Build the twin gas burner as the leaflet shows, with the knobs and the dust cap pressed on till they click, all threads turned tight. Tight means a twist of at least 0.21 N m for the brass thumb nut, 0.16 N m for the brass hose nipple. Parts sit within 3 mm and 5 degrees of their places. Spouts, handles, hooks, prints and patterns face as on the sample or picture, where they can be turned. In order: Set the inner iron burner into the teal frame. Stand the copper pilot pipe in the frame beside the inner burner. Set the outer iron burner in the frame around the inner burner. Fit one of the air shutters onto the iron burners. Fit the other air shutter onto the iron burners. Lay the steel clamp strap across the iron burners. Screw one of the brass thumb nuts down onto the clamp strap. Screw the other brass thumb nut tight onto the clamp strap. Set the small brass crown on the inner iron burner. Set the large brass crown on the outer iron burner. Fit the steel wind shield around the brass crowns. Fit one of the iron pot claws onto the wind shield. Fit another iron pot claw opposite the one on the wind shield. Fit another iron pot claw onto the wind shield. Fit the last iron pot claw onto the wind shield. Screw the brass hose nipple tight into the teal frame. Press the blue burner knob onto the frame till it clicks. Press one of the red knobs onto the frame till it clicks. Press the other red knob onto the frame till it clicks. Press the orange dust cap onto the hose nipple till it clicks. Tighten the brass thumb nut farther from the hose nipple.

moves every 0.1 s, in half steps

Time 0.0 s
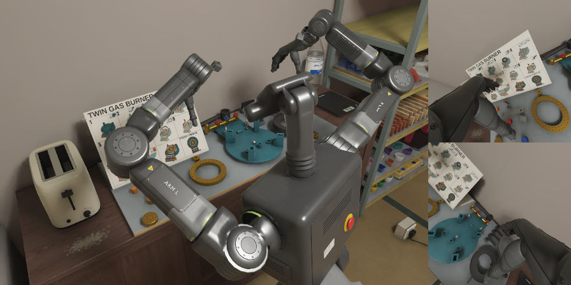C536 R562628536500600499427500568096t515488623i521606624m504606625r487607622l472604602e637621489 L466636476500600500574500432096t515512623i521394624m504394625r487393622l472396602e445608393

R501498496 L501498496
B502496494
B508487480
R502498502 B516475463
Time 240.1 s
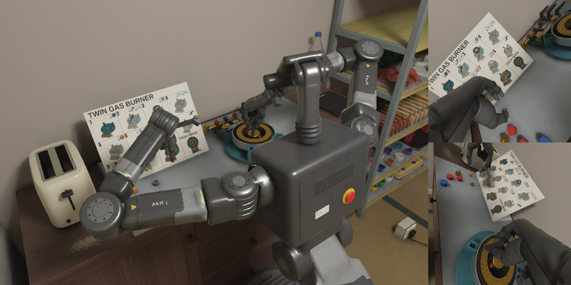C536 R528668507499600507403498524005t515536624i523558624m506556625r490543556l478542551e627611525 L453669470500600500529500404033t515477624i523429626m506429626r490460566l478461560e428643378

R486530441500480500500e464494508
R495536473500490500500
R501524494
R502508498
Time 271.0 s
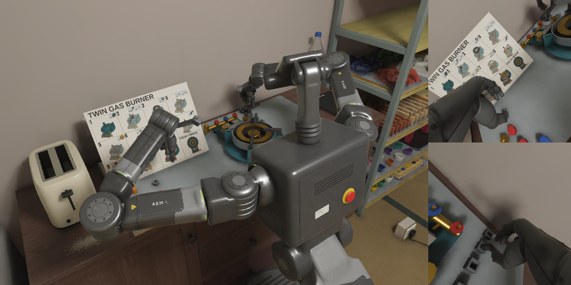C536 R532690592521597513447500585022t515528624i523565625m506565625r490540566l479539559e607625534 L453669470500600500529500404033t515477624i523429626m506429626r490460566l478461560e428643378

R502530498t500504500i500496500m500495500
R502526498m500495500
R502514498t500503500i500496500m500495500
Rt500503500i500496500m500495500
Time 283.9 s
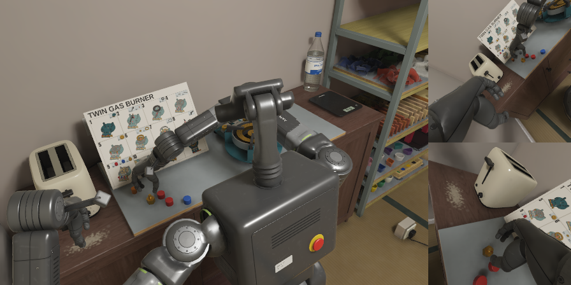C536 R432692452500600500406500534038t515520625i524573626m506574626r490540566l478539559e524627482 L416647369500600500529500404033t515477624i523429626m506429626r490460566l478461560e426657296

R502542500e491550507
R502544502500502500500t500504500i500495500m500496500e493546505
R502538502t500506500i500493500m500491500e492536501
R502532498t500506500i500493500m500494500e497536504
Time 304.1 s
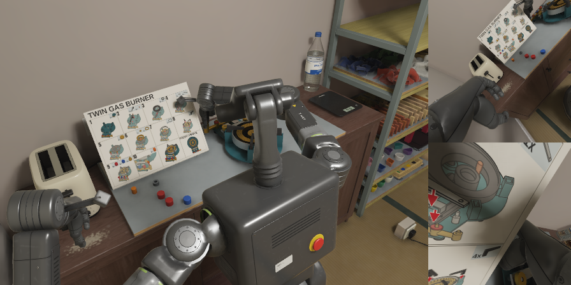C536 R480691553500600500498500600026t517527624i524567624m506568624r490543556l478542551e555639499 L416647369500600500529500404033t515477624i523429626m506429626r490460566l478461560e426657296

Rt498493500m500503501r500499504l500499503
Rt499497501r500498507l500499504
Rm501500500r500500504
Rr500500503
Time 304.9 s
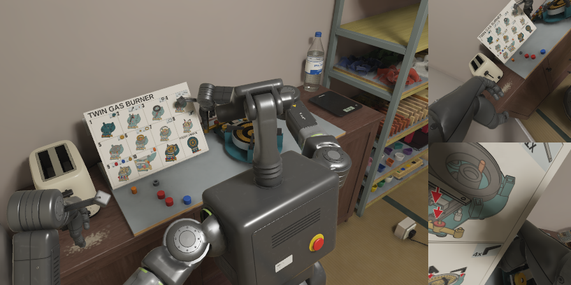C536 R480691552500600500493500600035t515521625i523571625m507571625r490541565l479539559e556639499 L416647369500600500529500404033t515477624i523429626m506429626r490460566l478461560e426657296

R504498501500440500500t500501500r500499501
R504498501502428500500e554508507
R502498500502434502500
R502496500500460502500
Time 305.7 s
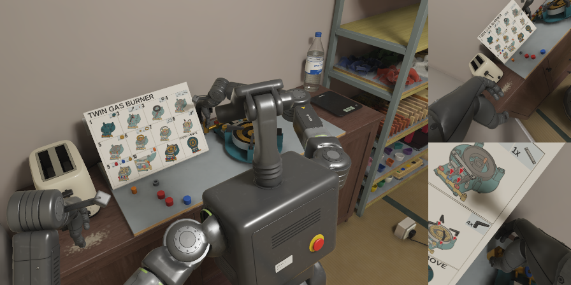C536 R477691555492599494447500585041t515515625i523571625m507571625r490540566l479539559e564643500 L416647369500600500529500404033t515477624i523429626m506429626r490460566l478461560e426657296

R485496516491500515500t500506499
R489498516t500510499
R491498519t499512499
R498498522t498514498
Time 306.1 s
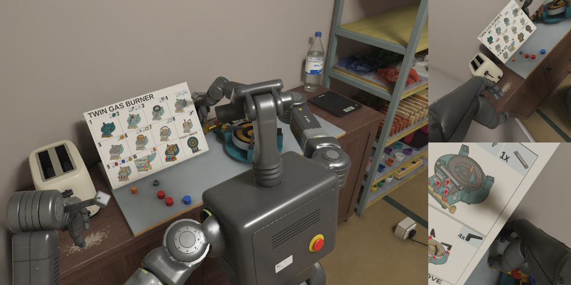C536 R473691557487599491446500584039t519517625i523571625m507571625r490540566l479539559e561645500 L416647369500600500529500404033t515477624i523429626m506429626r490460566l478461560e426657296

R504498523t495514498
R512500522t494510498
R517500517t492504499
R522502512
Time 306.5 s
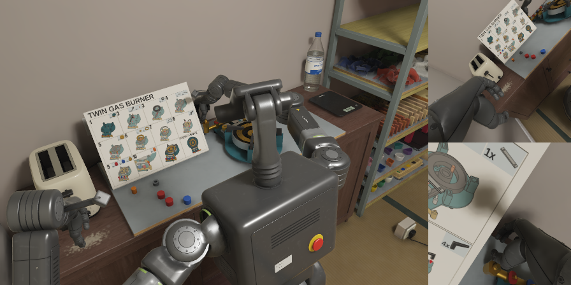C536 R474690561487599492447500585024t517532623i523571625m507571625r490540566l479539559e559645500 L416647369500600500529500404033t515477624i523429626m506429626r490460566l478461560e425657296

R526502504t492496500
R525502496500500500500t494493501
R520498491t497491501
R517500485t498489502
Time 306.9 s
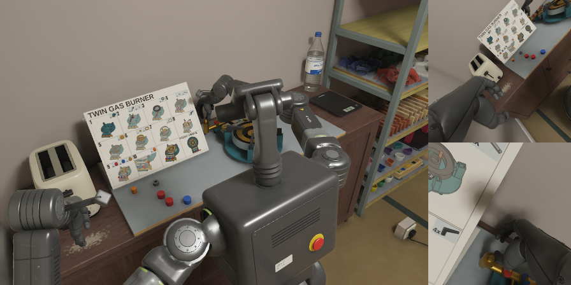C536 R478690561487599492447500585025t510531622i523571625m507571625r490540566l479539559e563646500 L416647369500600500529500404033t515477624i523429626m506429626r490460566l478461560e425657296

R514500480t501487502e524492500
R506500477t503486502
R500498478t505488502
R494500479t508491502
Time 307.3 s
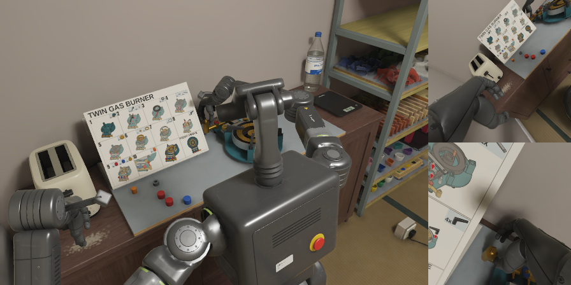C536 R480691558487599492447500585038t508518624i523571625m507571625r490540566l479539559e567644500 L416647369500600500529500404033t515477624i523429626m506429626r490460566l478461560e426657296

R491498482t509496501
R492498488t509500501
Rt510503500
Rt507507500
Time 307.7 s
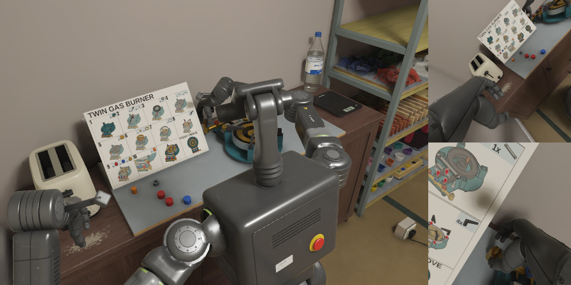C536 R478691556487599492447500585042t518514625i523571625m507571625r490540566l479539559e567644500 L416647369500600500529500404033t515477624i523429626m506429626r490460566l478461560e426657296

Rt503507499
Rt501508499
R504500490508500491500t500509499
R508502479516500476500t499505499
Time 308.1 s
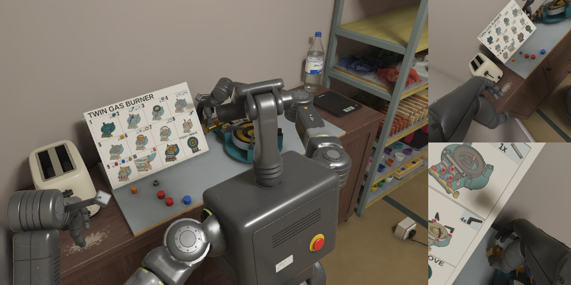C536 R479691555491599495447500585037t519519624i523571625m507571625r490540566l479539559e567644500 L416647369500600500529500404033t515477624i523429626m506429626r490460566l478461560e426657296

R508502479516480476500t498510498i500495499m500496499r500500499l500500499
R506500489508452487500t498517496i499490498m499491498r500500497l501500498
R506500499503432496500t500526492i499485496m499487496l501500497
R504498503500428500500t498494502i500501501m500501502r500500501l500500501
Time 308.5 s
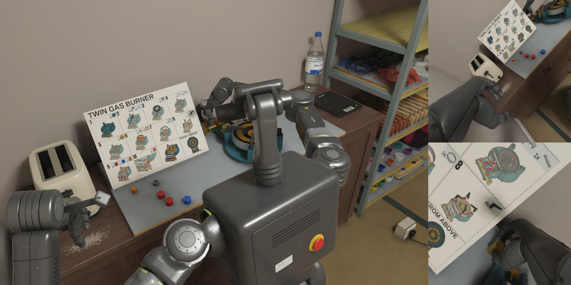C536 R480691552501600500421500561018t519530622i523562624m506565623r490540563l479539557e568644500 L416647369500600500529500404033t515477624i523429626m506429626r490460566l478461560e426657296

R503496505500448502500t497498501i500503501m500501501
R503498505500476502500t498515496i499495499m500493498r500501500l500501500
Rt502532488i498486495m500486494r500500497l501501497e500496500
Rt502536484i498484494m500485493r500500497
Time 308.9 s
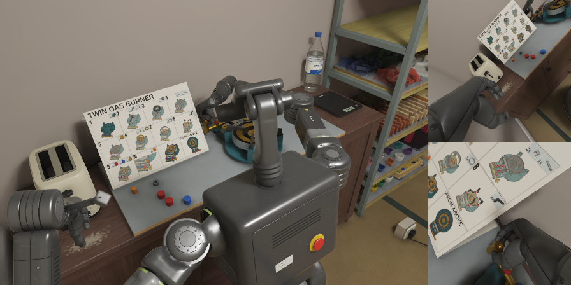C536 R480691553500600500412500547018t518529623i523563624m506563624r490540563l479540557e567646500 L416647369500600500529500404033t515477624i523429626m506429626r490460566l478461560e426657296

R500498502500518500500t502535484r500500497l501501498
R500498502500540500500t502537483i498482494m499482492r500500497l500500498
R502498502500554500500l500500498
R502498502500560502500i498483494r500501497l500500498
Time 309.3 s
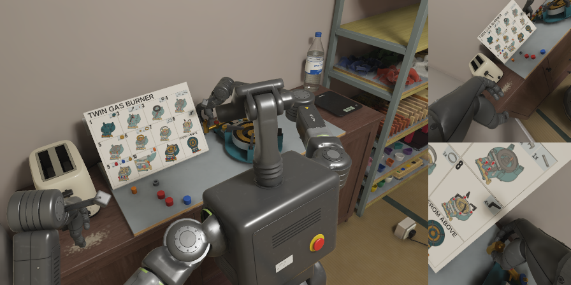C536 R480691553500600500428500569018t516530624i523561624m507563624r490540560l479540554e568644500 L416647369500600500529500404033t515477624i523429626m506429626r490460566l478461560e426657296

R502498500500562500500
R502498500500560500500r500501497l500501498e478478498
R502498502500560500500
R504498503500558500500t508537482i497485494m498481491r500501498
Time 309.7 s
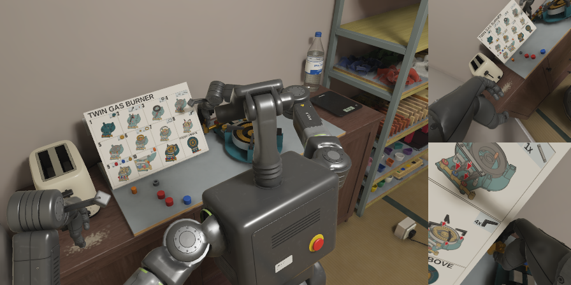C536 R480691552500600500463500593017t511530623i524559624m508564625r490541557l478541552e564640500 L416647369500600500529500404033t515477624i523429626m506429626r490460566l478461560e426657296

R504498501500558500500
R506498501500560500500t512537482m497480490r500501499l500501499
R506498501500544500500
Rt514537482m498479490r499501500
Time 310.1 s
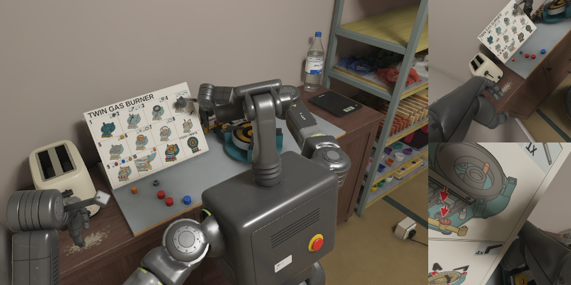C536 R479691553500600501495499600016t510531623i524559624m504565625r490542556l478542551e556639499 L416647369500600500529500404033t515477624i523429626m506429626r490460566l478461560e425657296

R508498501500506500500
Rt515537482
hold
Rt509525490i497491496m501486494
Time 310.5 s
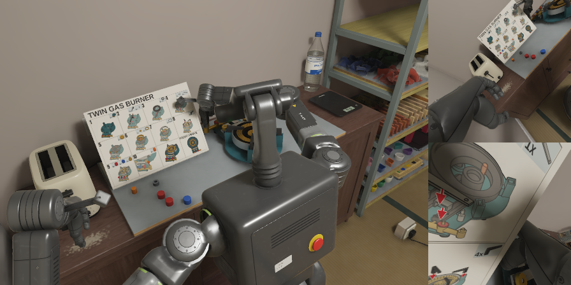C536 R480691553499600501496499600016t514531623i524559624m504564625r489543556l478542551e556639499 L416647369500600500529500404033t515477624i523429626m506429626r490460566l478461560e425657296

R506498501498504500500t500506498i499498499m501497499
Rt497499500i501500500m500501500e494492497
Rt498499500i500501500m499501500
Rt499499500i500502500m499502500
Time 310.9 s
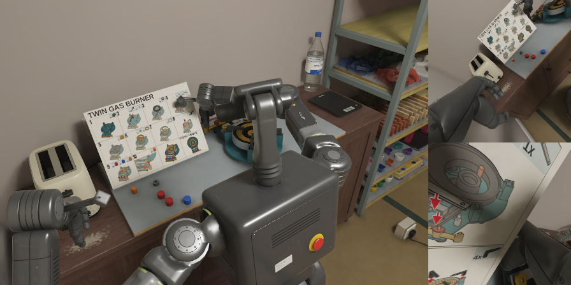C536 R480691553500600500498500600021t512527624i525562625m504566625r489543556l478542551e555638498 L416647369500600500529500404033t515477624i523429626m506429626r490460566l478461560e426657296

Rt499499500i500502500m499502500
R504500499t500493500i500508500m500507500r500499502l500499501
Rt501493500i499509500m502505500r500500504l501497503
Rt502495500i498509500m502502500r500499504l500499504
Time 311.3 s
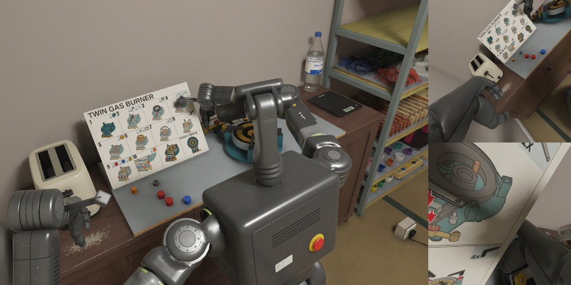C536 R480691553500600500498500600035t513521624i524570625m505572625r490542559l478540553e555638498 L416647369500600500529500404033t515477624i523429626m506429626r490460566l478461560e426657296

Rt502499501i499503501r501497504l501499503
Rt502501501m501500501r501498504l500501504
Rm501500500r500498503
Rr500500502
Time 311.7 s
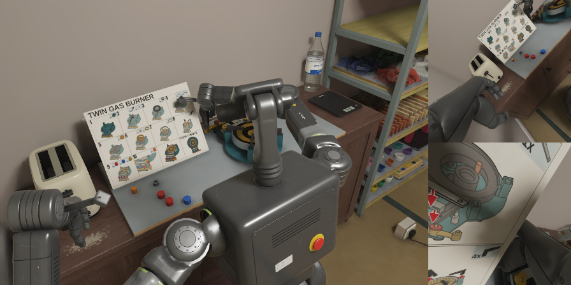C536 R480691553500600500498500600035t515521625i524572626m506572625r490539564l478541557e555638498 L416647369500600500529500404033t515477624i523429626m506429626r490460566l478461560e426657296

Rr500500502l500500501
R502486500r500501502l501498502
R502468500
R502452498l501499501
R502450498
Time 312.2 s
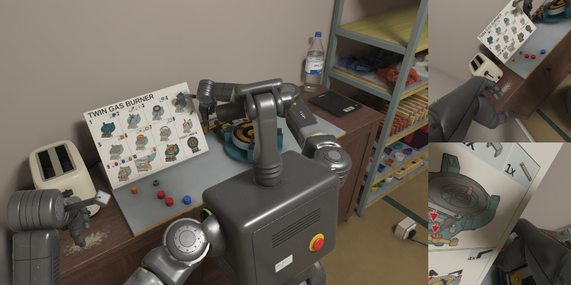C536 R480686553500600500497500600035t515522625i524572626m506572625r490540566l479539559e555636498 L416647369500600500529500404033t515477624i523429626m506429626r490460566l478461560e426657296

R502464500
R502484500
hold
hold
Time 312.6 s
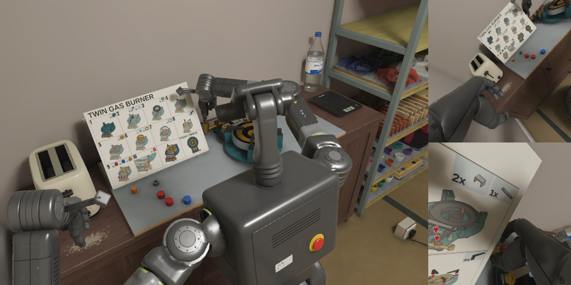C536 R480682553500600500497500600035t515522625i524572626m506572625r490540566l479539559e555634498 L416647369500600500529500404033t515477624i523429626m506429626r490460566l478461560e426657296

R502498500500458500500
R502498498500416500500e563508511
R506498501502398500500
R504496501502398500500
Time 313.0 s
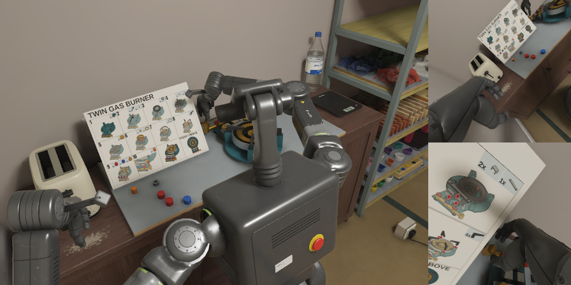C536 R480682553500600500453501588035t515522625i524572626m506572625r490540566l479539559e564636500 L416647369500600500529500404033t515477624i523429626m506429626r490460566l478461560e426657296

R504498501500404500500
R502498500500408502500
R502504500502422502500
R502514500502450502500
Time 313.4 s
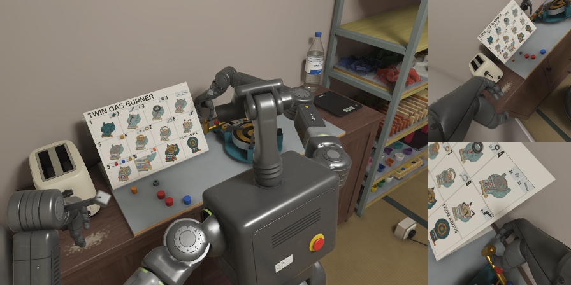C536 R480682553500600500410500543035t515522625i524572626m506572625r490540566l479539559e566643500 L416647369500600500529500404033t515477624i523429626m506429626r490460566l478461560e426657296

R502526500500470500500
R502532500500478500500
R502532498500480500500t500506500i500494500m500496501
R502530498500482500500t500512500i500489500m500490501
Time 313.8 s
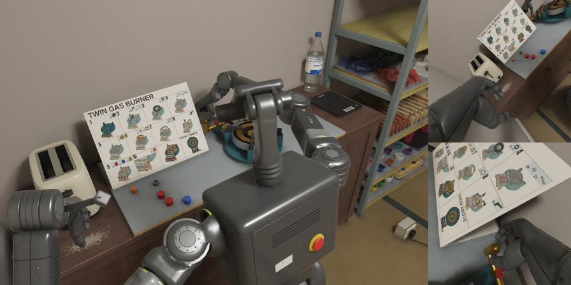C536 R480688553500600500403500526032t515523625i524571626m506571625r490540566l479539559e563647500 L416647369500600500529500404033t515477624i523429626m506429626r490460566l478461560e426657296

R502522500500486500500t500504499i500498499m500499499
Rt501515495i499495498m500495497r500500498l500500499
R502504502t502529489i498489496m499490495r500500497l500500497
Rt504539482i498483494m499483493r500500497
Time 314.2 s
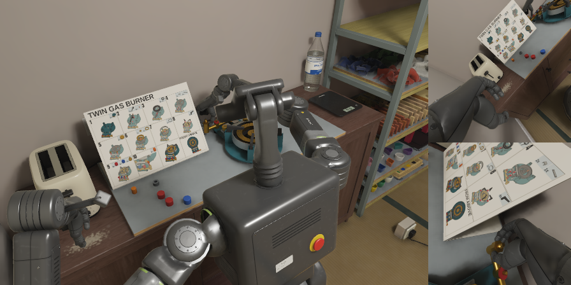C536 R481691553500600500402500520019t516529624i523564624m506564624r490540564l479539558e562649500 L416647369500600500529500404033t515477624i523429626m506429626r490460566l478461560e426657296

R500498502502508500500i498484494m499485493r500500497l501501497e508492501
R500498502502528500500t503538482i498482494m500484493r500500497e522486504
R500498502500544502500i497483494r500500497l501501498
R500498502500552502500r500500497l500500498
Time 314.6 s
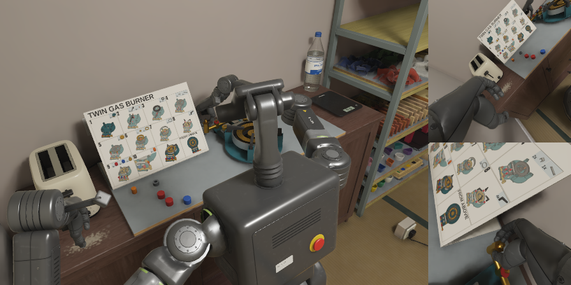C536 R480691552500600500406500535017t514530624i524561624m506564624r490540560l479540555e566647500 L416647369500600500529500404033t515477624i523429626m506429626r490460566l478461560e426657296

R500498502500554500500t507538481l500500498
R501498504500554500500i497485494m499483492r500501497l500500498
R501498506500554500500e500476498
R503498507502554500500t515538481i498487494m498481491l500501499
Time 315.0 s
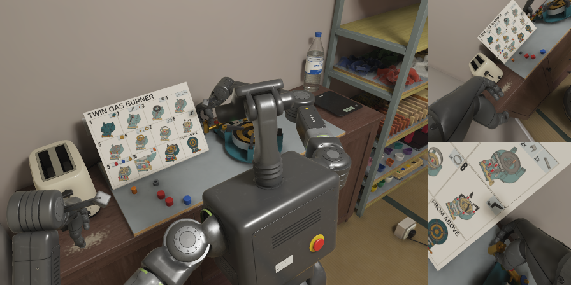C536 R480691552500600499425501566016t506531623i523559624m508565624r491541557l479540552e568644500 L416647369500600500529500404033t515477624i523429626m506429626r490460566l478461560e426657296

R505498507502546500500
Rt520538482i498489496m497479491r499501499l500501499
R507498509500512500500t522538481i497490496m497479490l500501499
hold
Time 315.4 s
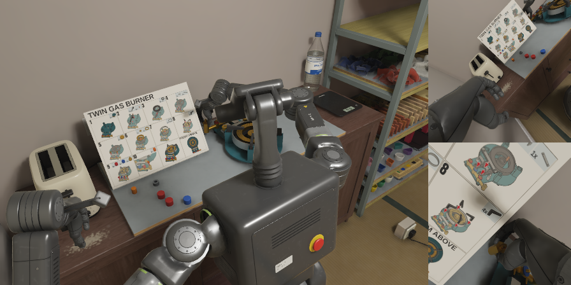C536 R479691552500600500438500578015t504531622i524557623m507566624r490542556l478541551e567642500 L416647369500600500529500404033t515477624i523429626m506429626r490460566l478461560e426657296

Rt524539480m498478490r500502499
Rt519532487i498493497m498482493r500501500
Rt508513497i499497499m498493498
R507498509500508500500t499500500i500501500m499500500r500499500
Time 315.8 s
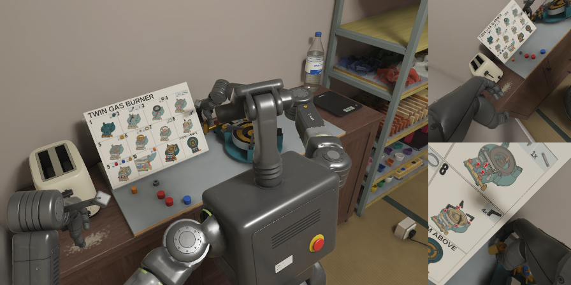C536 R479691552500600500438500579016t505531623i524557623m508567625r490543556l478542551e567642500 L416647369500600500529500404033t515477624i523429626m506429626r490460566l478461560e426657296

Rt500499500m500501500r500499500
R509498508t501499500i500502500m500502500
Rt501499500i500503500m500502500
Rt502495500i500507501m500505500r500500501l500499501
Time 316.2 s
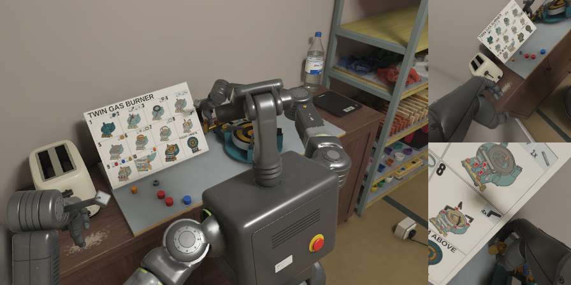C536 R479691552500600499440500580020t504528623i524558623m508569625r490542556l478542551e567642500 L416647369500600500529500404033t515477624i523429626m506429626r490460566l478461560e426657296

Rt507491501i500513502m499507500r500499504l500498504
Rt508493501i500514502m499505500r500499503l500499503
Rt507497501i499508501m499501500r500499506l501499505
Rt504500500i499502500m499498500l501499504
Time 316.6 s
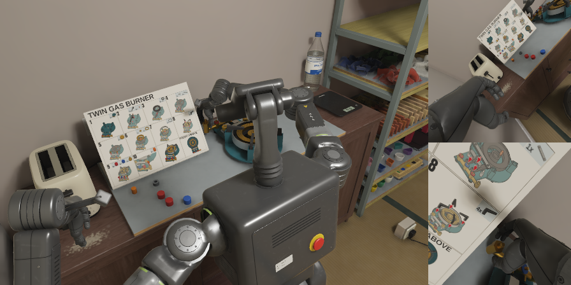C536 R480691553500600500441500581038t512521624i524573625m507575625r490540560l478540555e567642500 L416647370500600500529500404033t515477624i523429626m506429626r490460566l478461560e426657296

Rt503501500i500499500m500497500r500500504l501499504
Rr500500502
Ri500499500r500500502l500500502
R502490500l500500501
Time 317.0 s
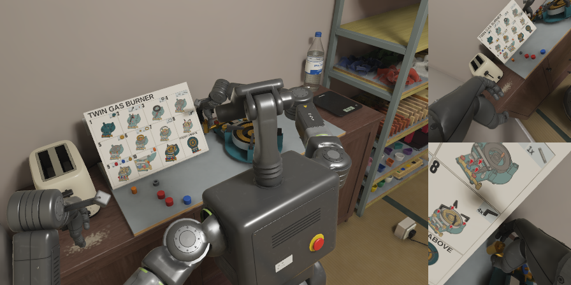C536 R480691553500600500441500581036t514521624i524572625m507572625r490540565l479539559e567642500 L416647369500600500529500404033t515477624i523429626m506429626r490460566l478461560e426657296

R502472500r500500501
R502456500
R502452498
R502462498
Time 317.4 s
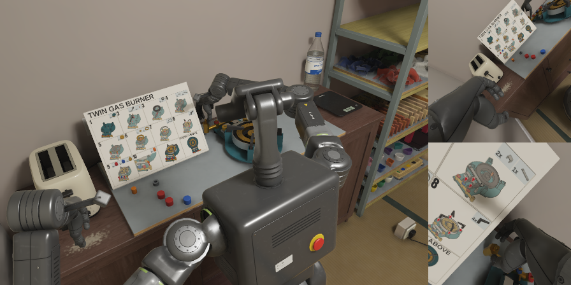C536 R480684553500600500441500581035t515521624i524572625m507572625r490540566l479539560e566639500 L416647369500600500529500404033t515477624i523429626m506429626r490460566l478461560e426657296

R504478501
hold
hold
hold
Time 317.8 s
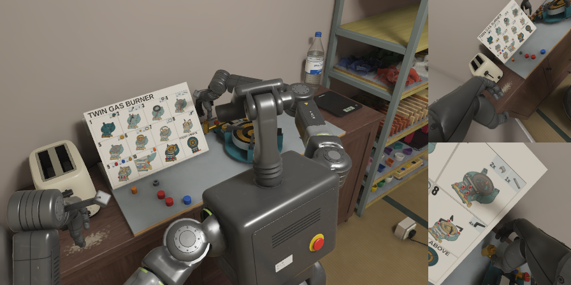C536 R480682553500600500441500581035t515521624i524572625m507572625r490540566l479539560e566638500 L416647369500600500529500404033t515477624i523429626m506429626r490460566l478461560e426657296

R504478499t500499500i500501500m500501500e500484498
R509456495e509474495
R533440485i500501500e531470497
R562444472e566476495
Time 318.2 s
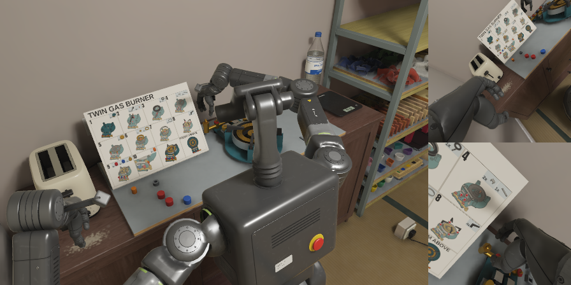C536 R484673551500600500441500581037t514521624i524573625m507573625r490540566l479539560e569634499 L416647369500600500529500404033t515477624i523429626m506429626r490460566l478461560e426657296

R577460453500502500500e587482493
R573482430500504500500e589490489
R534498409e559492490
R494500395
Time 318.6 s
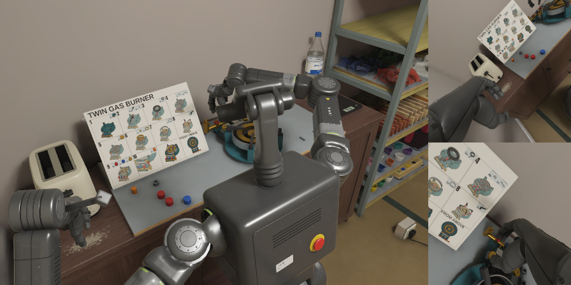C536 R495670536500600501442499582037t514521624i524573625m507573625r490540566l479539560e585631498 L417647369500600500529500404033t515477624i523429626m506429626r490460566l478461560e426657296

R468500391498502500500
R462500390
R462500392498502500500
R462500392e455478500
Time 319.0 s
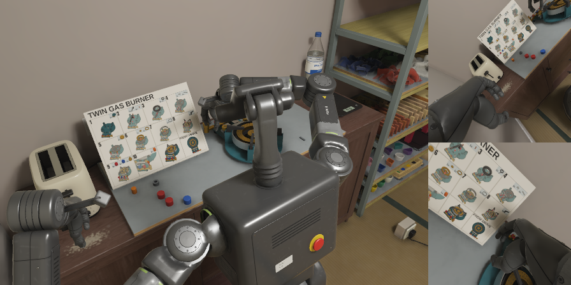C536 R487670513500600500444500583037t514521624i524573625m507573625r490540566l479539560e582629498 L416647369500600500529500404033t515477624i523429626m506429626r490460566l478461560e426657296

R462498392500502500500e447474499
R464498394500502500500e442472496
R463500396
R464498394498502500500
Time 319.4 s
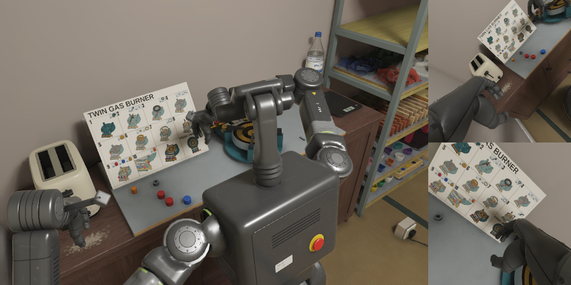C536 R479670491500600501445499583037t514521624i524573625m507573625r490540566l479539560e570623497 L416647369500600500529500404033t515477624i523429626m506429626r490460566l478461560e426657296

R464500394
R464498392
R464502394500502500500e411474474
R463506396e408474468
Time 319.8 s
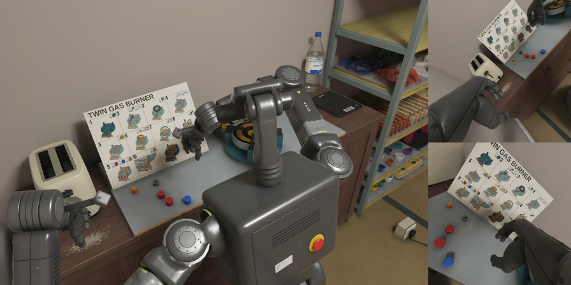C536 R472670469500600501446499584037t514521624i524573625m507573625r490540566l479539560e553619493 L416647369500600500529500404033t515477624i523429626m506429626r490460566l478461560e426657296

R465526398498502500500e405490465
R471548410e410508468
R479574435
R485586457
